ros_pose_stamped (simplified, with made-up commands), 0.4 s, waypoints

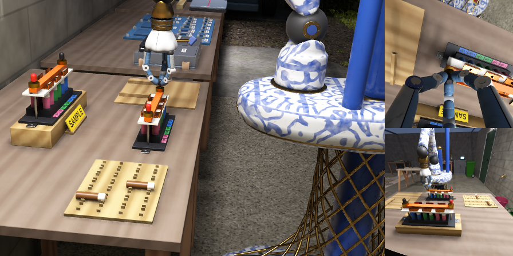R 456 19 121, 0 -1 -100, 18 98 0, 8, tips 0 -11 146, 11 6 146, -11 6 146. Base. Camera 264 1389 557, 6 -92 -39, -99 -9 5
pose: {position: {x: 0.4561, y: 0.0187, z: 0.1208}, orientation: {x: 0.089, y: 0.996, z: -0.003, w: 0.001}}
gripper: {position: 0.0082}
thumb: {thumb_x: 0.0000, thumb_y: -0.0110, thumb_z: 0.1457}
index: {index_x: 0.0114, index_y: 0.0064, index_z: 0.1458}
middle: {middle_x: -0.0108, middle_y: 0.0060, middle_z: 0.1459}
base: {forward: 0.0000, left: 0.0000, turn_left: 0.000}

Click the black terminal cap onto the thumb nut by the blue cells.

pose: {position: {x: 0.4560, y: 0.0188, z: 0.1208}, orientation: {x: 0.090, y: 0.996, z: -0.003, w: 0.000}}
gripper: {position: 0.0069}
thumb: {thumb_x: 0.0000, thumb_y: -0.0120, thumb_z: 0.1458}
index: {index_x: 0.0124, index_y: 0.0065, index_z: 0.1459}
middle: {middle_x: -0.0118, middle_y: 0.0064, middle_z: 0.1460}
base: {forward: 0.0000, left: 0.0002, turn_left: 0.000}
